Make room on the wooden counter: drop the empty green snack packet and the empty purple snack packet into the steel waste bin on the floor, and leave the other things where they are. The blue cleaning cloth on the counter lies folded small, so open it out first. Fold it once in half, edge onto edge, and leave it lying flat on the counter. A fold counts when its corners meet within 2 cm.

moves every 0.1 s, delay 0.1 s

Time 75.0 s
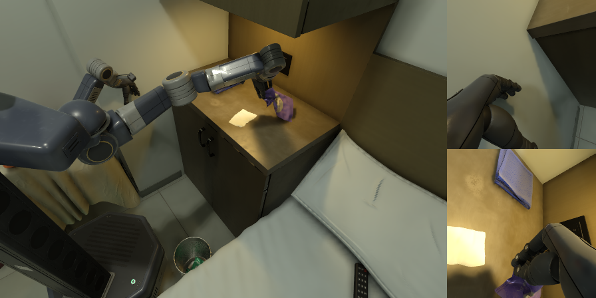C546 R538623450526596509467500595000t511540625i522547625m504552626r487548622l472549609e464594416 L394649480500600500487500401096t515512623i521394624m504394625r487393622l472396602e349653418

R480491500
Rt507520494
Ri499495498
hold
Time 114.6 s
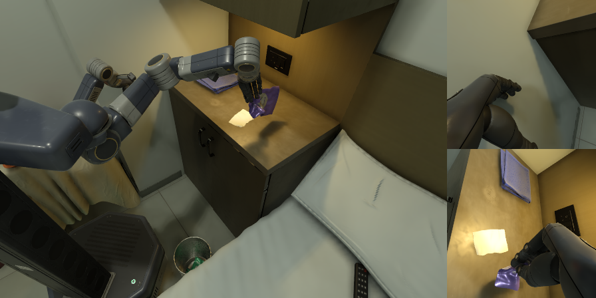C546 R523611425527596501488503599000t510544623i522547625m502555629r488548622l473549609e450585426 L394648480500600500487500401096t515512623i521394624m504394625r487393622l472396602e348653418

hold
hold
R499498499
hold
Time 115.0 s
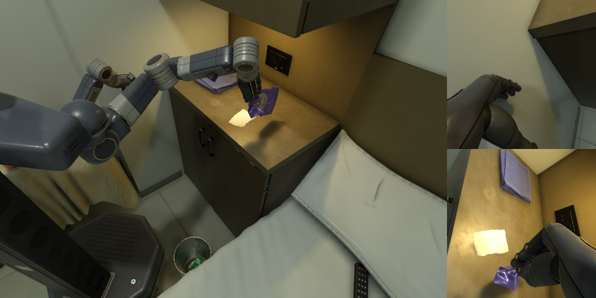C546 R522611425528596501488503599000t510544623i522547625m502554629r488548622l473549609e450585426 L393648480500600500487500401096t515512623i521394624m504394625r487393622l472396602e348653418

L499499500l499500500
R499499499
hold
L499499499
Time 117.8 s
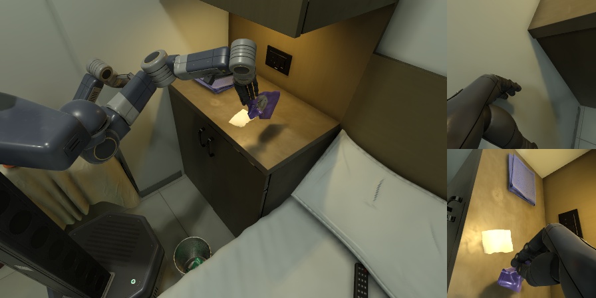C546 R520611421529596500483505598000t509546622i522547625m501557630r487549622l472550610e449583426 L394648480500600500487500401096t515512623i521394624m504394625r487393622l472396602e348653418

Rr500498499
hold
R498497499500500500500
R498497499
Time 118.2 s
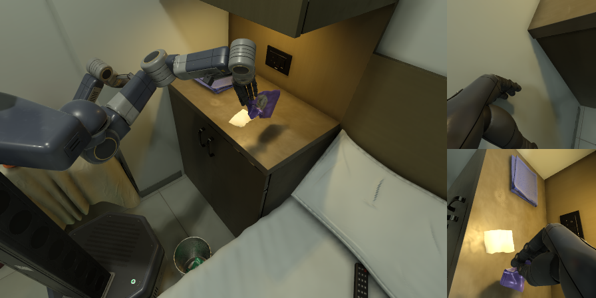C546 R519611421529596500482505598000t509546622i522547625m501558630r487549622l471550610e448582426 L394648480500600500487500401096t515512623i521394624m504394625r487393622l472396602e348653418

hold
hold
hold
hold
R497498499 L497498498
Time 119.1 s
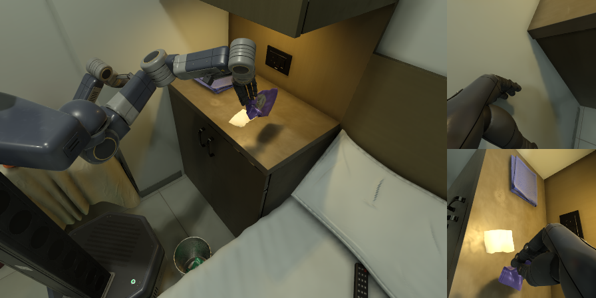C546 R519611420529596500482505598000t509546622i522547625m502555629r487547622l473549609e449582425 L394648480500600500486500401096t515512623i521394624m504394625r487393622l472397603e349653418

hold
hold
hold
L498499499
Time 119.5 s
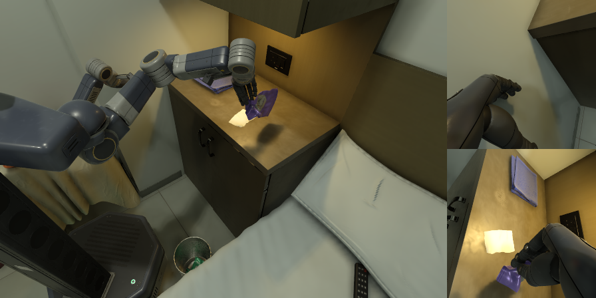C546 R519611421529596500482505598000t509546622i522547625m502555629r487547622l473549609e449583426 L393648480500600500487500401096t515512623i521394624m504394625r487393622l472397603e349653418

hold
L500499499
hold
hold
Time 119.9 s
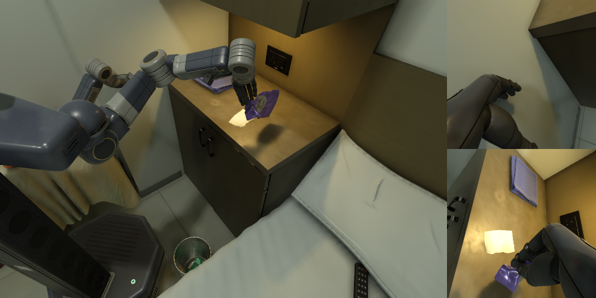C546 R519611421529596500482505598000t509546622i522547625m502555629r487547622l473549609e449583426 L393648480500600500487500401096t515512623i521394624m504394625r487393622l472397603e349653418

hold
hold
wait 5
R498498498500502500500
R497498497500503500500
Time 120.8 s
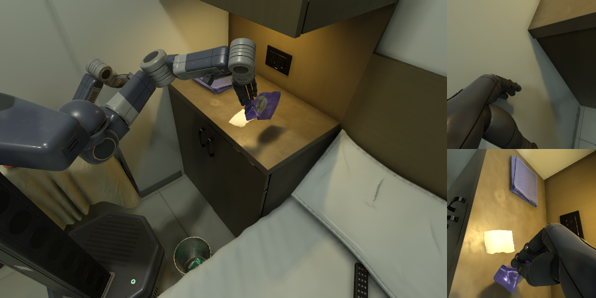C546 R519611421529596500482505598000t509546622i522547625m502555629r487547622l473549609e448583426 L394648480500600500487500401096t515512623i521394624m504394625r487393622l472397603e349653418

R496498496500504499500
R496498496500504499500
R496498496500504500500
R496498496500504500500
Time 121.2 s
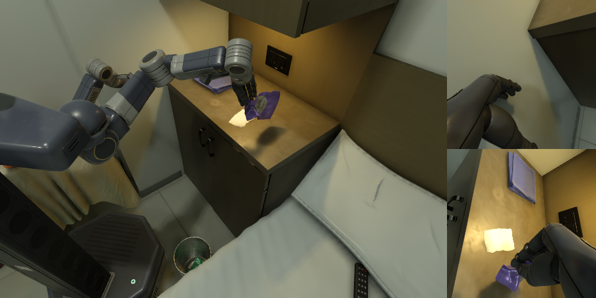C546 R518610419529596498488505599000t509546622i522547625m502555629r487547622l473549609e447583427 L394648480500600500487500401096t515512623i521394624m504394625r487393622l472397603e349653418

R497498496500504500500
R497498496500504500500
R497498496500504500500
R497498496500503500500
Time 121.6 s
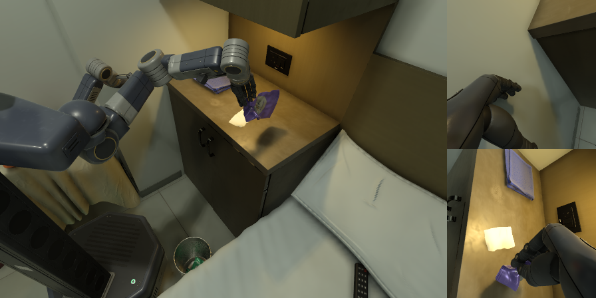C546 R517610418529596497494505600000t509546622i522547625m502555629r487547622l473549609e446583427 L394648480500600500487500401096t515512623i521394624m504394625r487393622l472397603e349653418

R497498496500503500500
R496499496500504500500
R496499497500504500500
R497498497500504500500
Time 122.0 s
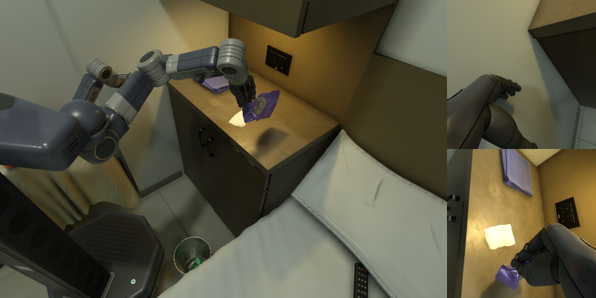C546 R516610417529596495500505600000t509546622i522547625m502555629r487547622l473549609e445584428 L394648480500600500487500401096t515512623i521394624m504394625r487393622l472397603e349653418

R497498496500504500500
R497498496500504500500
R497498496500504500500
R497499496500503500500
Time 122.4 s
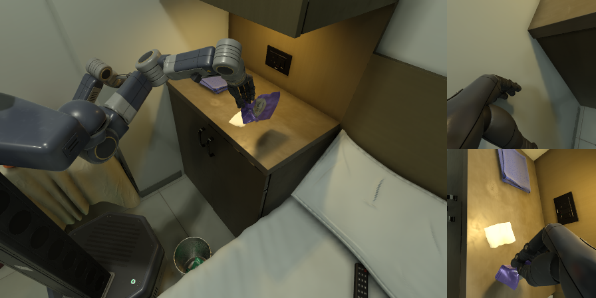C546 R515610415528596493506505600000t509546622i522547625m502555629r487547622l473549609e444584429 L394648480500600500487500401096t515512623i521394624m504394625r487393622l472397603e349653418

R497499497500503500500
R497499497500504500500
R497498496500504500500
R497498496500503499500
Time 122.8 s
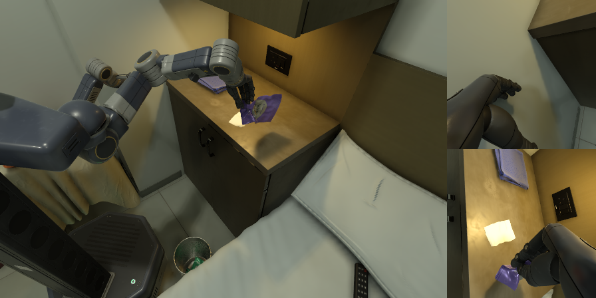C546 R515610414528596492511505599000t509546622i522547625m502555629r487547622l473549609e443584429 L394648480500600500487500401096t515512623i521394624m504394625r487393622l472397603e349653418

R497498497500502499500
R498499499500501500500
hold
hold
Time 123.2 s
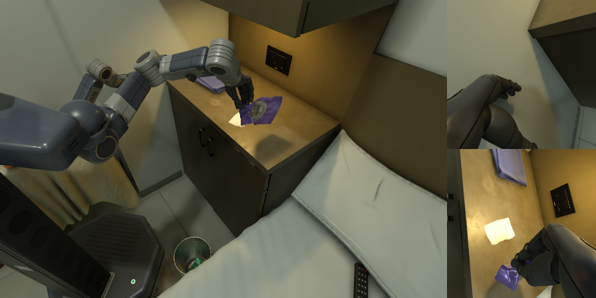C546 R514609414528596491514505599000t509546622i522547625m502555629r487547621l473549609e442585430 L394648480500600500487500401096t515512623i521394624m504394625r487393622l472397603e349653418

hold
hold
R498499498
R497499497500501500500
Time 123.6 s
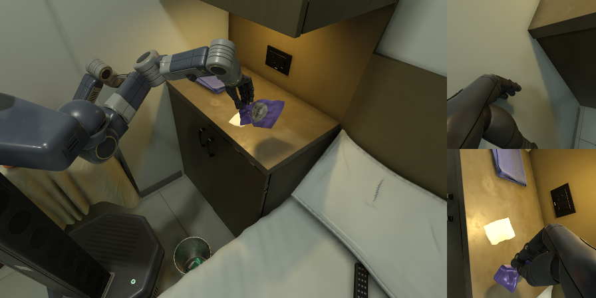C546 R514609414528596491514505599000t509546622i522547625m502555629r487547621l473549609e442585430 L394648480500600500487500401096t515512623i521394624m504394625r487393622l472397603e349653418

R495499495500502500500e496497501
R495499495501503500500e494494501
R495498496501503500500e493493501
R493498494500503500500e493493501
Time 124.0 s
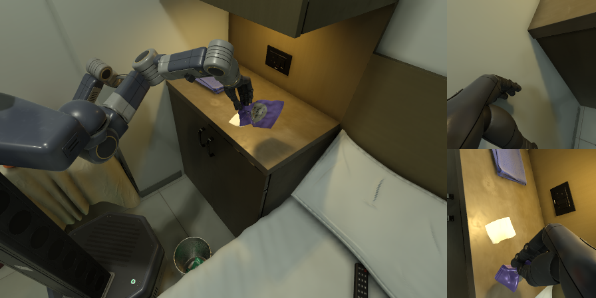C546 R513610412527596491517505598000t509546622i522547625m502555629r487547622l473549609e440583430 L394648480500600500487500401096t515512623i521394624m504394625r487393622l472397603e349653418

R492498493500503500500e493494501
R491499492500504501500e495497501
R490498490500505501500e495499502
R490498490500505500500
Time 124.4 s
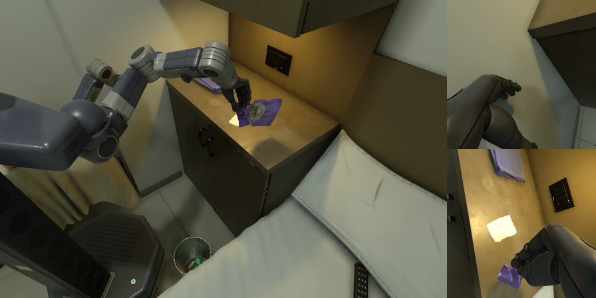C546 R511610410526596490521505598000t509546622i522547625m502555629r487547622l473549609e438581430 L394648480500600500487500401096t515512623i521394624m504394625r487393622l472397603e349653418

R489498489500506500500
R487498487501507501500
R484498485501508501500
R481498483501509502500
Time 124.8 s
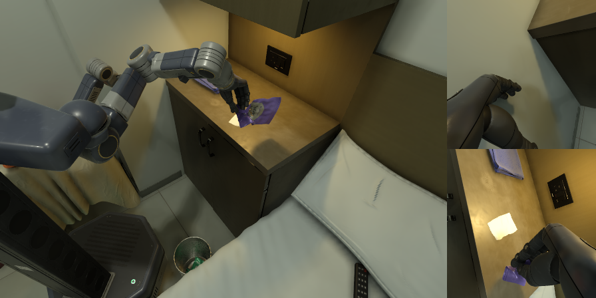C546 R510610408526596489525504597000t509546622i522547625m502557630r487548622l473549610e436581431 L394648480500600500487500401096t515512623i521394624m504394625r487393622l472397603e348653418

R480499481500510502500
R477499478500511502500m503484493
R475499476501512502500r501496498
R473499474501513502500
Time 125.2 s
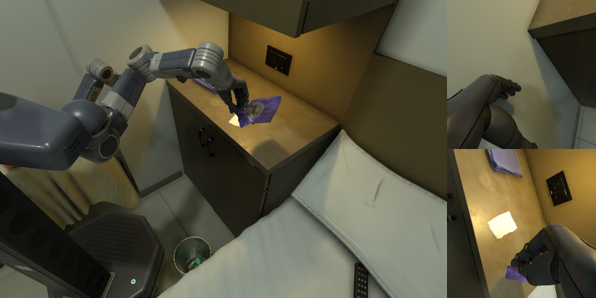C546 R509609407526596488528505596000t508549621i522547624m501561631r486551623l472550610e436581431 L394648480500600500487500401096t515512623i521394624m504394625r487393622l472397603e348653418

R472499473501514502500
R473500473
R476500475503512502500
hold
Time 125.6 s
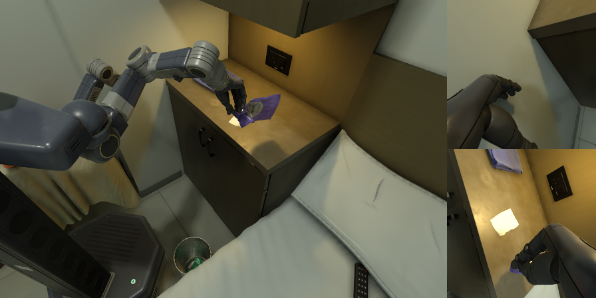C546 R506609405524596485533506594000t510551621i522544624m501563632r486550623l472550610e434582432 L394648480500600500487500401096t515512623i521394624m504394625r487393622l472397603e348653418

R482501481
hold
hold
hold
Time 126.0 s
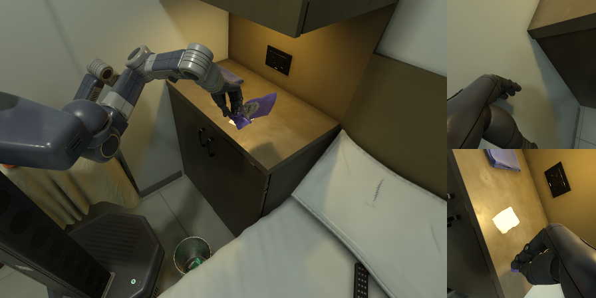C546 R503610402522597486537504593000t511550621i521544623m502559631r487548622l472550610e434582432 L394648480500600500486500401096t515512623i521394624m504394625r487393622l472397603e348653418

L495498499
hold
L496498499
hold
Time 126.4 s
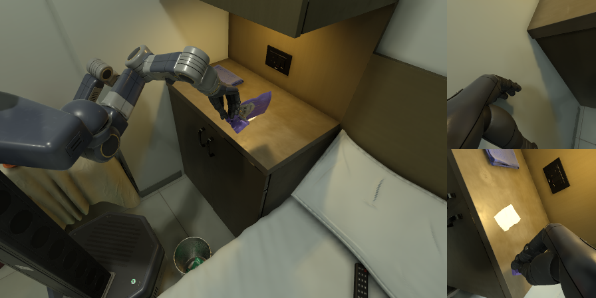C546 R501610400521597486541504591000t511549621i521543623m502556630r487546621l473549609e434582432 L394648480500600500486500401096t515512623i521394624m504394625r487393622l472397603e348653418

hold
hold
hold
R500499500
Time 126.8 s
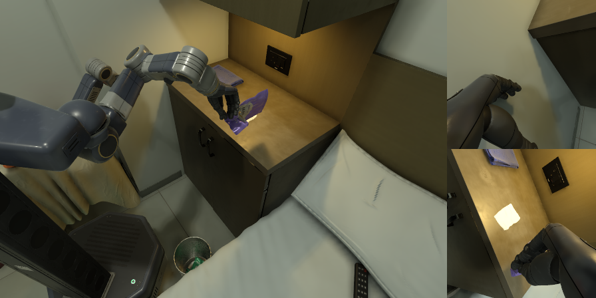C546 R501610399521597486541504591000t511549621i521543623m502556630r488546621l473549609e434582432 L393648480500600500486500401096t515512623i521394624m504394625r487393622l472397603e348653418

hold
hold
hold
hold
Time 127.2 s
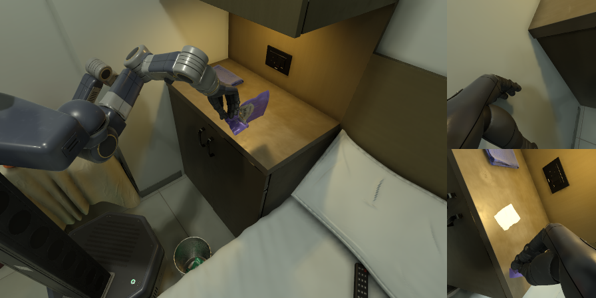C546 R501610400521597486541504591000t511549621i521543623m502556630r488546621l473549609e434582432 L393648480500600500487500401096t515512623i521394624m504394625r487393622l472397603e348653418

hold
hold
hold
hold
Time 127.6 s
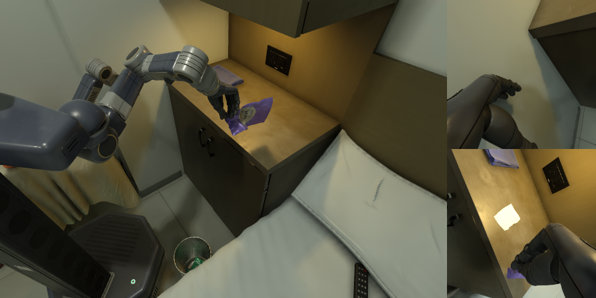C546 R501610400521597486540504591000t511549621i521543623m502556630r488546621l473549609e434582432 L393648480500600500487500401096t515512623i521394624m504394625r487393622l472397603e348653418

R499499499
hold
hold
hold
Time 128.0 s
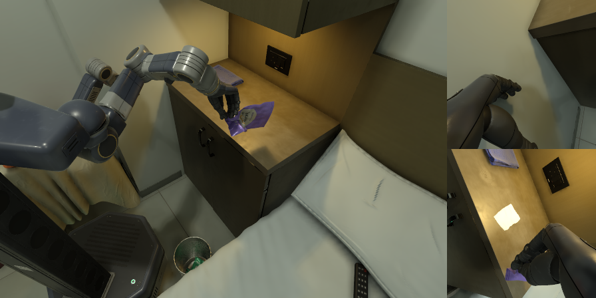C546 R501610400521597486541504591000t511549621i521543623m502556630r488546621l473549609e434582432 L393648480500600500487500401096t515512623i521394624m504394625r487393622l472397603e349653418

hold
hold
hold
hold
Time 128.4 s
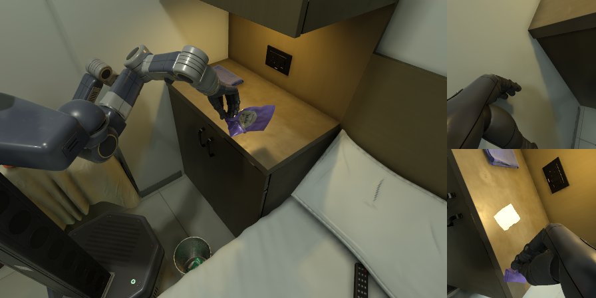C546 R501610400521597486541504591000t511549621i521543623m502556630r488546621l473549609e434582432 L393648480500600500487500401096t515512623i521394624m504394625r487393622l472397603e349653418

hold
hold
hold
hold
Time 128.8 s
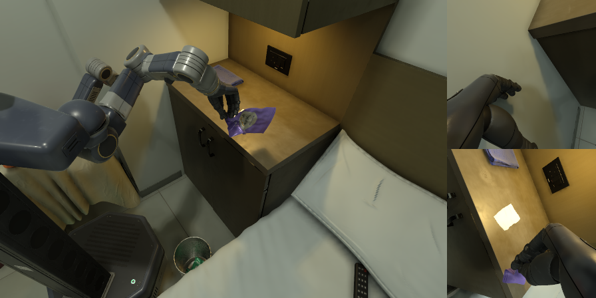C546 R501610400521597486541504591000t511549621i521543623m502556630r488546621l473549609e434582432 L393648480500600500487500401096t515512623i521394624m504394625r487393622l472397603e349653418

hold
hold
hold
hold
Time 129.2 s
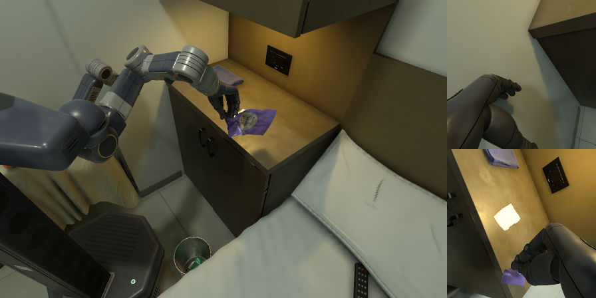C546 R501610400521597486541504591000t511549621i521543623m502556630r488546621l473549609e434582432 L393648480500600500487500401096t515512623i521394624m504394625r487393622l472397603e349653418

hold
hold
hold
hold
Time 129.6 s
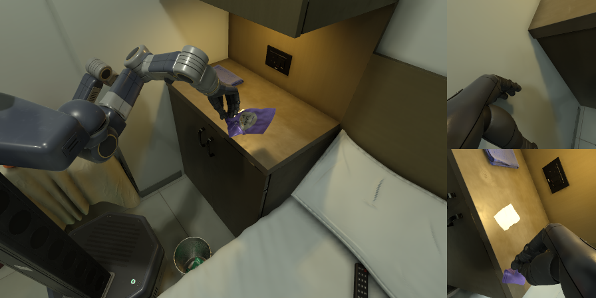C546 R501610400521597486541504591000t511549621i521543623m502556630r488546621l473549609e434582432 L393648480500600500487500401096t515512623i521394624m504394625r487393622l472397603e349653418

hold
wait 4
R497499498500501500500
R496499497500502500500
R496499497
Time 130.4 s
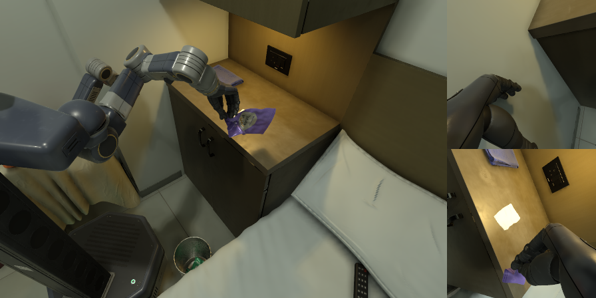C546 R501610399521597486542504591000t511549621i521543623m502556630r488546621l473549609e434582432 L393648480500600500487500401096t515512623i521394624m504394625r487393622l472397603e349653418

R497499497500501500500
R497499497500501500500
R496500496500502500500
hold
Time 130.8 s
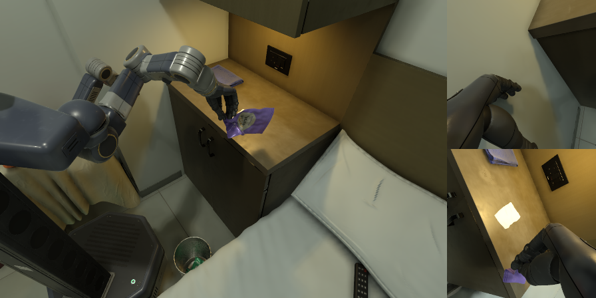C546 R500610398520597485544504590000t511549621i521543623m502556630r488546621l473549609e434582432 L393648480500600500487500401096t515512623i521394624m504394625r487393622l472397603e349653418

R497499497500501500500
R497499497500501500500
R497499497
R497499497500502500500
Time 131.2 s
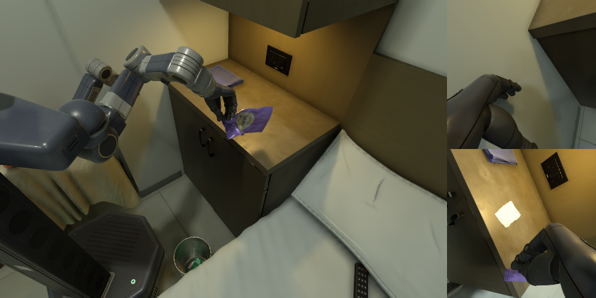C546 R499610397520597485545504589000t511549621i521543623m502556630r488546621l473549609e434583432 L393648480500600500487500401096t515512623i521394624m504394625r487393622l472397603e349653418

R496499496
R496499497500502500500
R497499497
R497499497500501500500
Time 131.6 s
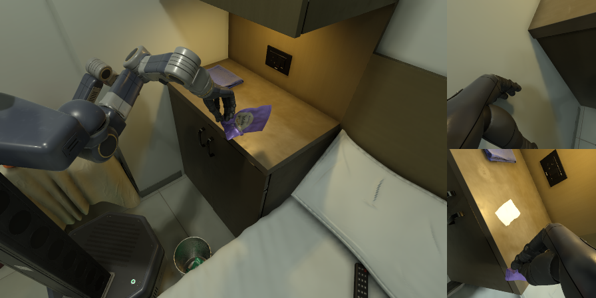C546 R498610396520597484547505588000t511549621i521543623m502556630r488546621l473549609e433583433 L393648480500600500487500401096t515512623i521394624m504394625r487393622l472397603e349653418

R496499496500502500500
hold
R497499497501501500500e497497500
R497499497501501500500e495493499
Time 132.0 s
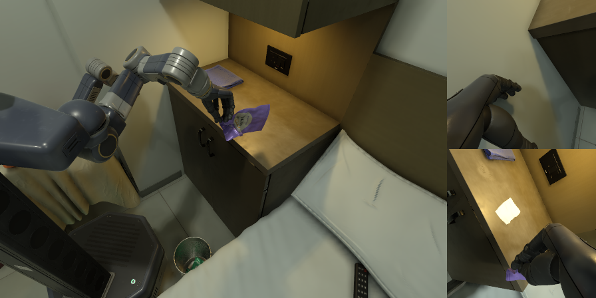C546 R497610395519597484549504587000t511549621i521543623m502556630r487546621l473549609e433582433 L393648480500600500487500401096t515512623i521394624m504394625r487393622l472397603e349653418

R497499497e494493500
Re496496500
hold
hold
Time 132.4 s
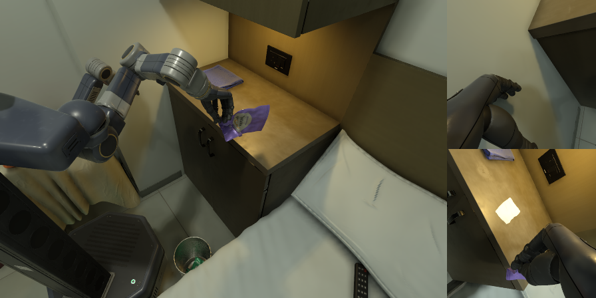C546 R496610395519597485550504587000t511549621i521543623m502556630r488546621l473549609e431580432 L393648480500600500487500401096t515512623i521394624m504394625r487393622l472397603e349653418

hold
hold
hold
hold
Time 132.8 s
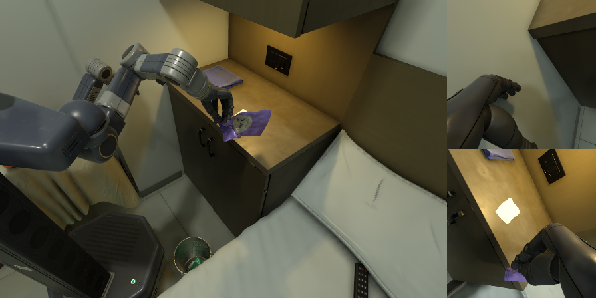C546 R496610395519597485550504587000t511549621i521543623m502556630r488546621l473549609e431580432 L393648480500600500487500401096t515512623i521394624m504394625r487393622l472397603e349653418

hold
hold
hold
hold
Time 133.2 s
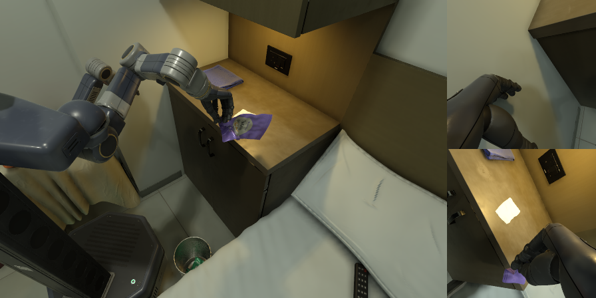C546 R496610395519597485550504587000t511549621i521543623m502556630r488546621l473549609e431580432 L393648480500600500487500401096t515512623i521394624m504394625r487393622l472397603e349653418

hold
hold
hold
hold
